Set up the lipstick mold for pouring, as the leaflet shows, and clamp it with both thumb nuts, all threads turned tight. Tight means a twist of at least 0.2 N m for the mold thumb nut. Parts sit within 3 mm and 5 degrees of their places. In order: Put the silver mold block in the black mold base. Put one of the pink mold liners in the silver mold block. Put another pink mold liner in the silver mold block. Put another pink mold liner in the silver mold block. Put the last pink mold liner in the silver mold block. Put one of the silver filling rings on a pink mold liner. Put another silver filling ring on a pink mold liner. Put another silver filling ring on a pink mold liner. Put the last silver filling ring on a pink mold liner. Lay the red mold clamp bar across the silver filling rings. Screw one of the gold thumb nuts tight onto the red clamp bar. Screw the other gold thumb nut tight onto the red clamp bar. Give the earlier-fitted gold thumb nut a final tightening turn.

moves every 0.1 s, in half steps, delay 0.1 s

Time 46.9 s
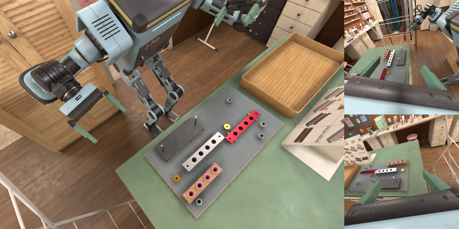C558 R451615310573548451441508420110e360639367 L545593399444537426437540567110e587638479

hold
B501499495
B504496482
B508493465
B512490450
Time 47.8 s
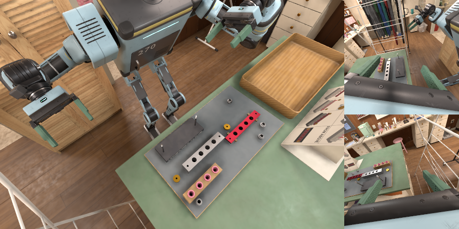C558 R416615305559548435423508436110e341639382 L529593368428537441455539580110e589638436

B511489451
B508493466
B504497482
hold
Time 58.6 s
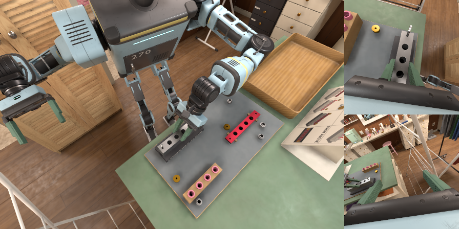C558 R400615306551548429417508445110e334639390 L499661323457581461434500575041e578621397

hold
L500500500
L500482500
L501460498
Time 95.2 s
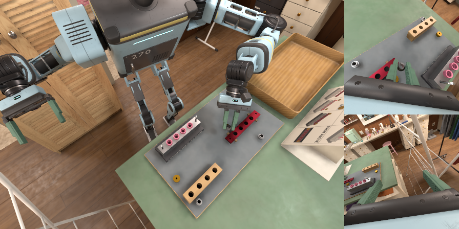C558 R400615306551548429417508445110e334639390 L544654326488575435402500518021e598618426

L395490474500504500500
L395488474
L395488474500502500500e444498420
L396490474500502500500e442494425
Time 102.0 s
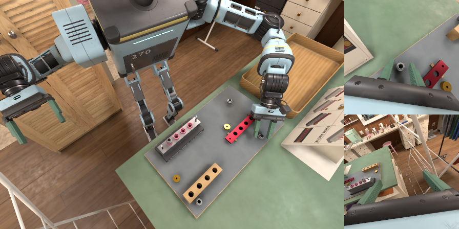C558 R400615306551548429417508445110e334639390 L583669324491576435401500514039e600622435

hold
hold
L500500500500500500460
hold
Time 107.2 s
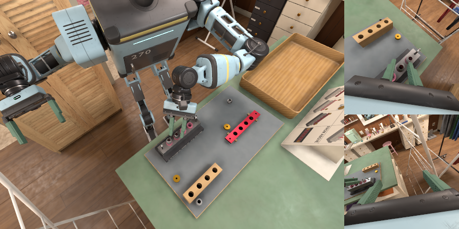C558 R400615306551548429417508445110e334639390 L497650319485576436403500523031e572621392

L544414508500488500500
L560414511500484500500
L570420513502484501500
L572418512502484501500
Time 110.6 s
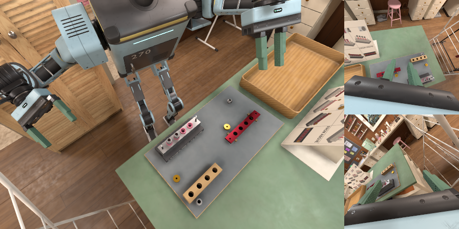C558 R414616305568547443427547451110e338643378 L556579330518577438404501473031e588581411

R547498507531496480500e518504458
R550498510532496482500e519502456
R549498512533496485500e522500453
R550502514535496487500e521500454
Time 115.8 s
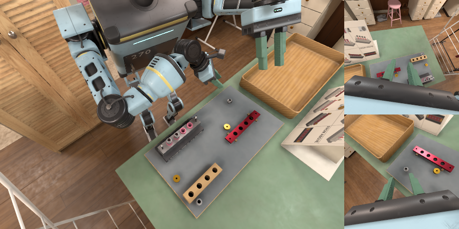C558 R546643373564576503504500400040e452620326 L556579330518577438404501473031e588581411

R557566491
R538544495
R523528496
hold
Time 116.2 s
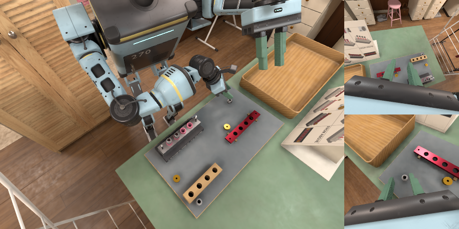C558 R557657371564577503504500400040e457627331 L556579330518577438404501473031e588581411

hold
R500500500
hold
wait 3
R504514500
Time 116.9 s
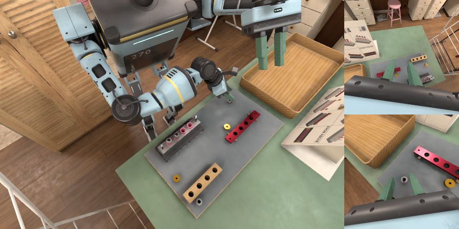C558 R559658371565576503504500400040e457628332 L556579330518577438404501473031e588581411

R510532497
R512544496e502514507
R512546496
R507536498
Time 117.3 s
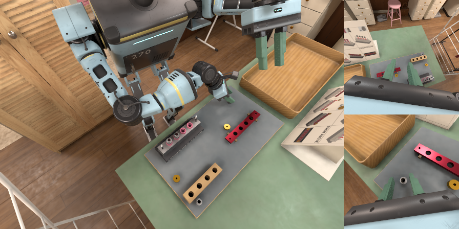C558 R560664370565576503504500400040e457630333 L556579330518577438404501473031e588581411

R502522501500498500500
R502508501
R500504500
hold
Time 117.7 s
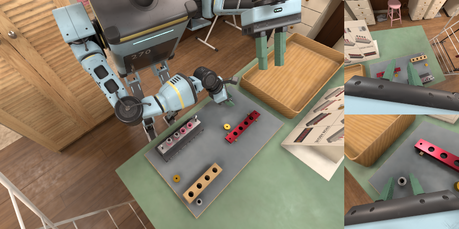C558 R561670370565576503504500400040e457632334 L556579330518577438404501473031e588581411

R500500500498500499460
hold
hold
hold
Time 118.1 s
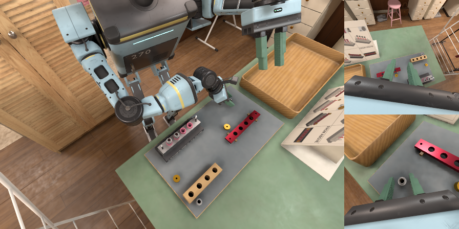C558 R561670370565576502504499400040e457633334 L556579330518577438404501473031e588581411

hold
hold
R500496500
R498478499
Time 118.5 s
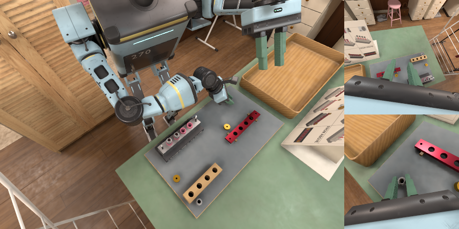C558 R561670370565576502504499400021e457632334 L556579330518577438404501473031e588581411

R495458496
R478438479
R456430464502502501500
R435442446
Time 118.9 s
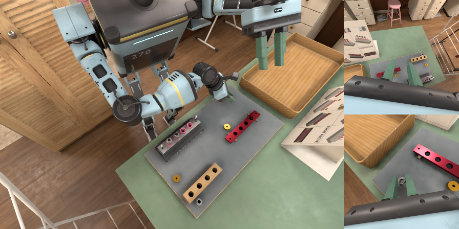C558 R559661369565576502504499400020e456629332 L556579330518576438404501473031e588581411

R423460437
R416470433500502500500e411480452
R416470433
R418470433
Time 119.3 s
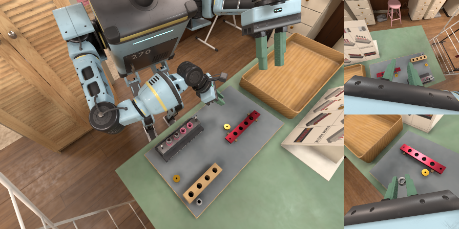C558 R543651356565576502503500400020e440624321 L556579330518576438404501473031e588581411

R418472433
R417472431502502501500
R417472431
R416478433499502502500e399480490
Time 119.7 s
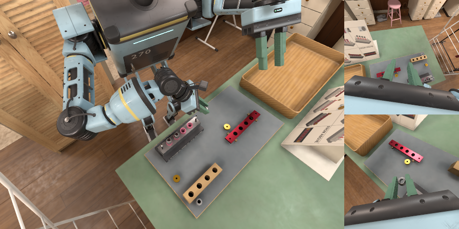C558 R525645342565576501502500400020e419621315 L556579330518576438404501473031e588581411

R419492436e403486498
R438526449e421508507
R461554468e443526511
R482552485500502500500e471524509
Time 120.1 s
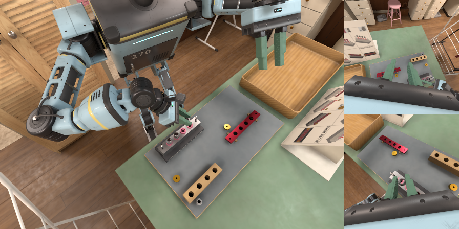C558 R509644329565576501501500400020e399619315 L556579330518576438404501473031e588581411

R493534495
R500514500
R500504500
hold
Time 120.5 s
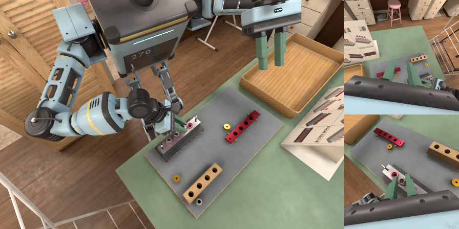C558 R506652327565576500500500400020e395623316 L556579330518577438404501473031e588581411

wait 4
R501506498
R501510498
R502514501
R500512500
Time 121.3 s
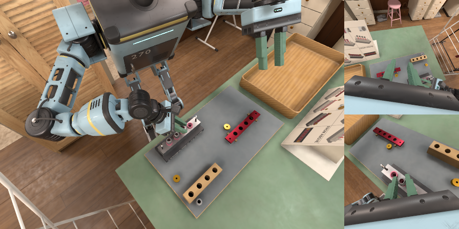C558 R506653327565576500500500400020e395623316 L556579330518577438404501473031e588581411

R500508500
hold
hold
hold
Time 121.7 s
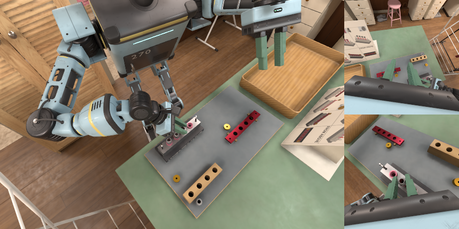C558 R506655327565576500500500400020e395624317 L556579330518577438404501473031e588581411

R500500500501500498511
hold
hold
hold
R500490500
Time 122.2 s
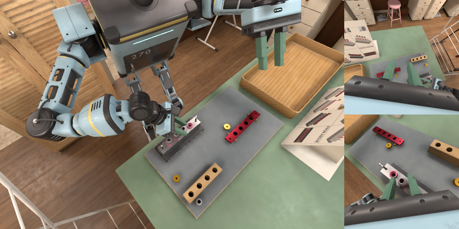C558 R506655327566575500500500400031e395625317 L556579330518577438404501473031e588581411

R500470500
R504458482501506503509
R508460454504518508500
R513478430505526510500
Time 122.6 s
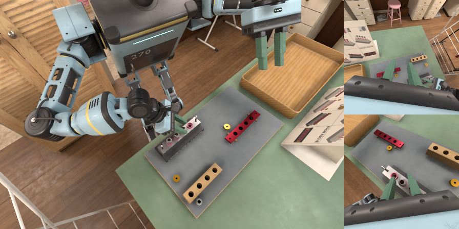C558 R506649325565576499499500400038e396622316 L556579330518577438404501473031e588581411

R515500418504530512500
R517516414504534512500e536488494
R516522412504534512500e538488495
R516522412504534512500e544492497
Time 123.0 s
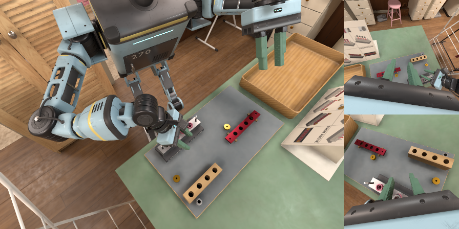C558 R510648309557581489477503403040e403618314 L556579330518577438404501473031e588581411

R516520412504534512500e548492498
R515520414504534512500
R515522414504534512500
R515520414504534512500
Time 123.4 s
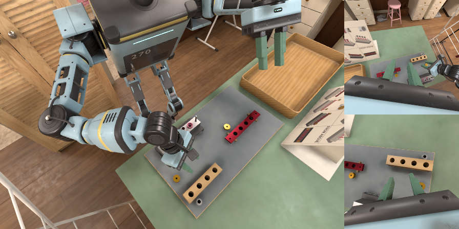C558 R513653287544587479450504413040e416616314 L556579330518577438404501473031e588581411

R515520414504534512500
R513520419502532511500
R511522429503528510500
R508520450502520507500
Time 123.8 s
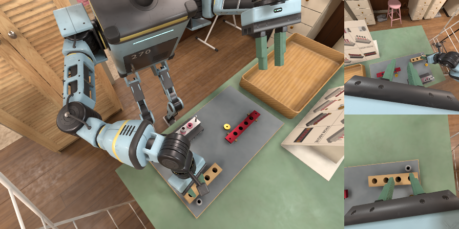C558 R515657271531591474433502426040e428614316 L556579330518577438404501473031e588581411

R505522474499510504500
R502516490497504501500
hold
R500502500
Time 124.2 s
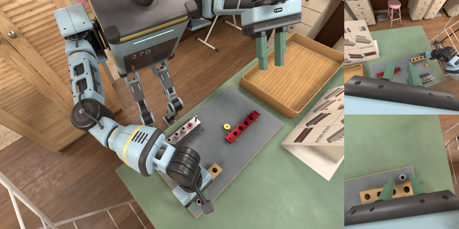C558 R517662264526593472426500433040e436614318 L556579330518577438404501473031e588581411

hold
hold
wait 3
R503510499
R504524495502500501500
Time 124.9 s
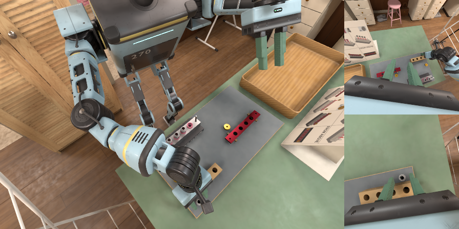C558 R517662264526592472426500433040e436615318 L556579330518577438404501473031e588581411

R506532496
R505530498
R501526498
R500518500
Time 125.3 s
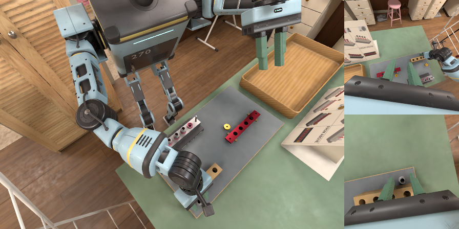C558 R517668263525593472425500433040e438618319 L556579330518577438404501473031e588581411

R500508500
hold
hold
R500500500500500500460
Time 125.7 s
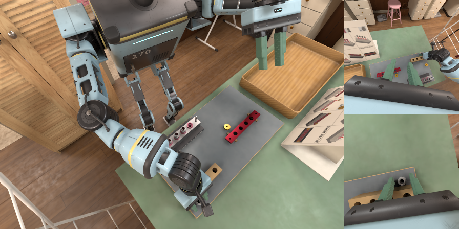C558 R517670263525593472425500433040e438618319 L556579330518577438404501473031e588581411

hold
hold
hold
R500490500
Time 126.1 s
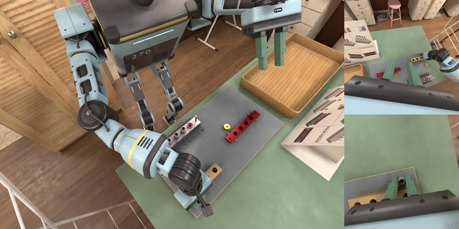C558 R517670263525593472425500433021e438618319 L556579330518577438404501473031e588581411

R500470500
R499448508500496500500
R498430527500490500500
R496434552500482500500
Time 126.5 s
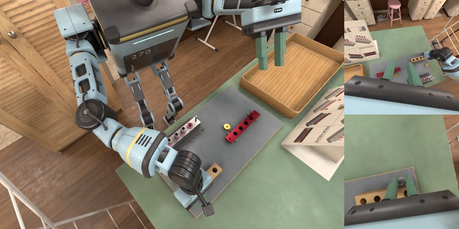C558 R517662265526593473427500432021e435614317 L556579330518577438404501473031e588581411

R494458579502472501500
R492480597502466501500
R492490602502464501500
R493494604502464501500
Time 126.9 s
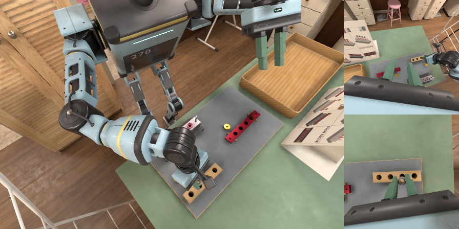C558 R516654279530593477440500420021e427613315 L556579330518577438404501473031e588581411

R493496604502464501500
R492494604502464501500
R492494604502464501500
R492494604502464501500e488498498
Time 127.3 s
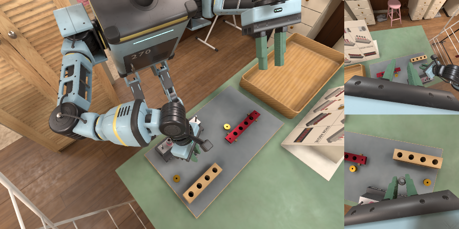C558 R515652302535593486463500407021e420615314 L556579330518577438404501473031e588581411

R492494604502464501500
R492494597502466501500
R493494587502470501500
R494500562502478501500
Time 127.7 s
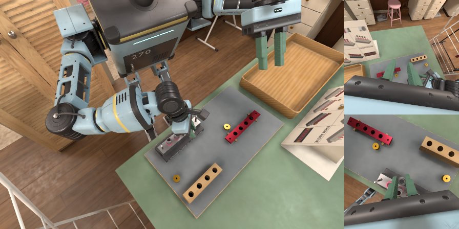C558 R513650324537593496489500401021e419615314 L556579330518577438404501473031e588581411

R498510535502488501500
R499512515502494501500
hold
R500502500
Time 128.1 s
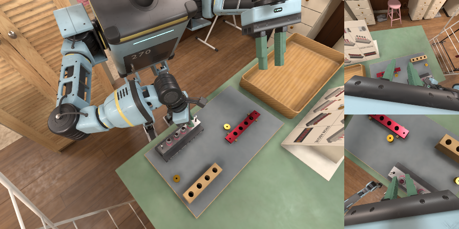C558 R513651333537593501500501400021e419616314 L556579330518577438404501473031e588581411

hold
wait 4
R500506500
R500514500499502497500
R500516500
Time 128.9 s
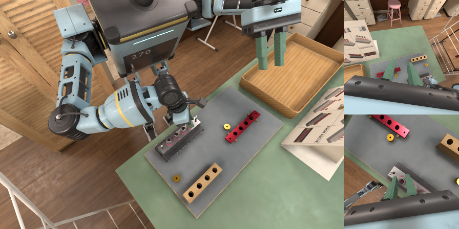C558 R513653333537593501500501400021e419616314 L556579330518577438404501473031e588581411

R500514500
hold
hold
hold
R500502500500500500510
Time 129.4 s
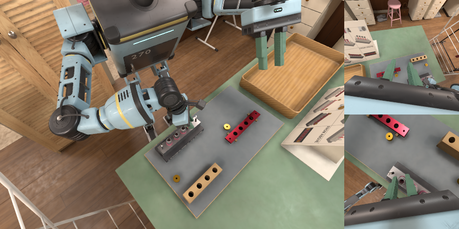C558 R513655333538592500499500400021e418618314 L556579330518577438404501473031e588581411

hold
hold
hold
R500488500 L502510501500504500523
